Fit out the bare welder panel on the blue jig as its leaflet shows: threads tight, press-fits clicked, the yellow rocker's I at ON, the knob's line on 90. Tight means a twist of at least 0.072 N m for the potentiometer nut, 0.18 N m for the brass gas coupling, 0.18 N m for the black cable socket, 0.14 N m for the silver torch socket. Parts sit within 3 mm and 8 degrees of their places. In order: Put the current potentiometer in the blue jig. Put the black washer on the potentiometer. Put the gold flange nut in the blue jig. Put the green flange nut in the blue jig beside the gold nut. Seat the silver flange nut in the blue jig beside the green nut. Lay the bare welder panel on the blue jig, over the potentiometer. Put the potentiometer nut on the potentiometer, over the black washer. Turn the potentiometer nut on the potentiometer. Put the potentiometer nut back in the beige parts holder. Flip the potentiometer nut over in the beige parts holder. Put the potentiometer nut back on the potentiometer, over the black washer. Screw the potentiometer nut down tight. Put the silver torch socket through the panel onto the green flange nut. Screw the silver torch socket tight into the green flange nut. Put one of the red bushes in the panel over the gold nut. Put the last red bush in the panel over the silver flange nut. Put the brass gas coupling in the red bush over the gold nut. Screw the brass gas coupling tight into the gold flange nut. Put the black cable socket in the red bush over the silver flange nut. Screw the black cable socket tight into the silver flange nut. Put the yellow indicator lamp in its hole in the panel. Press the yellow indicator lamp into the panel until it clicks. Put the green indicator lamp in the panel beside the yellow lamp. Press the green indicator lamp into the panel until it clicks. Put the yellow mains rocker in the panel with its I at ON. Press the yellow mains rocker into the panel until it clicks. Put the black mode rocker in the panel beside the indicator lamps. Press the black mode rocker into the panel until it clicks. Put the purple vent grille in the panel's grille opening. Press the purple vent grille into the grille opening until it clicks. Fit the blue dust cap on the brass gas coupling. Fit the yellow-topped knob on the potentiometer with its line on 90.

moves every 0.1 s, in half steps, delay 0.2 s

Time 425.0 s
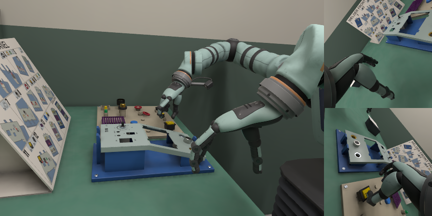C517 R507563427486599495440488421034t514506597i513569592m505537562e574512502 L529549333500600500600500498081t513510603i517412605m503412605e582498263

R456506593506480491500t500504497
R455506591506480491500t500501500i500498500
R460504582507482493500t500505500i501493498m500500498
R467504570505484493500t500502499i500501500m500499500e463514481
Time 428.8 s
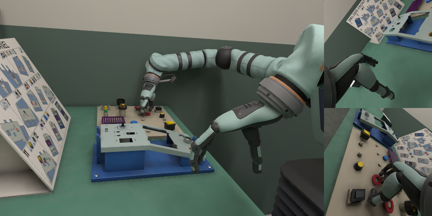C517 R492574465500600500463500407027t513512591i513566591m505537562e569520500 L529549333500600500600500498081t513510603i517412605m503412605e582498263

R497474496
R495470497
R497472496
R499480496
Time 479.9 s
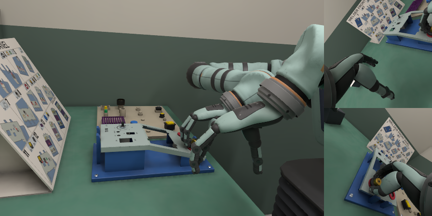C517 R525564382476597494403476501024t512522604i520557605m505558605e537532456 L529550333500600501600500498081t513510603i517412605m503412605e582498263

R505498503515436503500t500498500i500502500m500503500
R503498504522414506500t500497500i500503500m500503500
R502496502522402508500
R502496502522400508500
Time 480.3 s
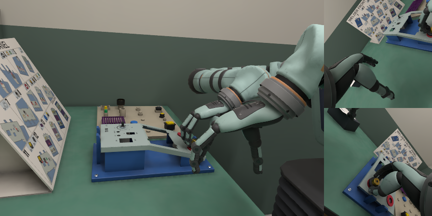C517 R526563383477597495407477471028t513520605i520560605m504560606e540540463 L529549333500600501600500498081t513510603i517412605m503412605e582498263

R500496502522400508500t500498500e528500547
R500496500522400506500t500499500
R500496500524400505500
R500494500524402505500i500499500e488494480
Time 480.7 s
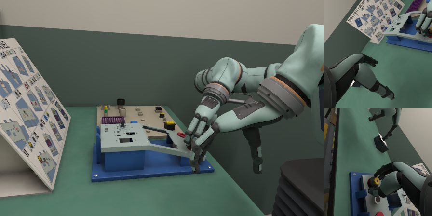C517 R526563383476597495454484413032t512517605i520562605m504562606e548542477 L529549333500600500600500498081t513510603i517412605m503412605e582498263

R502496500523402503500m501500500
R502496500523400503500
R502498500524400505500
R502496500526400505500
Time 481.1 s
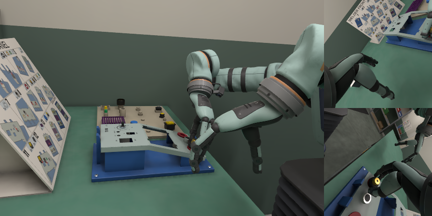C517 R525563383476597495527501404032t513517605i520562605m504562606e546540474 L529549333499600500600501498081t513510603i517412605m503412605e582498263

R502496500526400505500
R502496498526404505500i500501500
R502500498517436505500
R502504500509474502500
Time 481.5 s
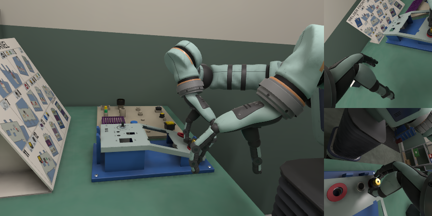C517 R525563383476597493585517450032t513517605i520561605m505562606e538534461 L529550333500600500600500498081t513510603i517412605m503412605e582498263

R502504502
R500500502
hold
hold
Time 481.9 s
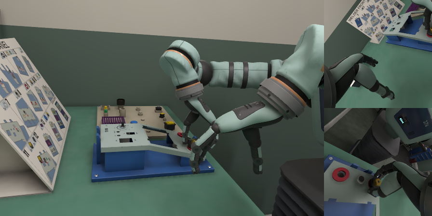C517 R525564383476597494595522479033t513517605i520562605m505562606e536531454 L529549333500600500600500498081t513510603i517412605m503412605e582498263

Rt500502500i500499500m500498500
Rt500508500i500493500m500492500
Rt500509500i500491500m500491500
Rt500505499i499498500m500497499
Rt501509497i499498499m500496497
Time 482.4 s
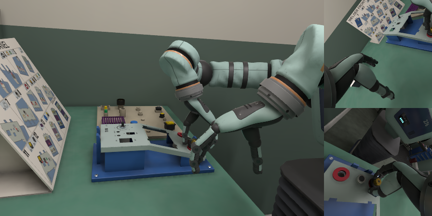C517 R525564383476597494595522479031t513517605i520562605m505561606e536531454 L529549333500600500600500498081t513510603i517412605m503412605e582498263

Rt501514496i499497499m500495497
R502498502498504500500i499496499
R502498502489536498500t500510498i499495499m500493498e507526523
R502498502481578496500
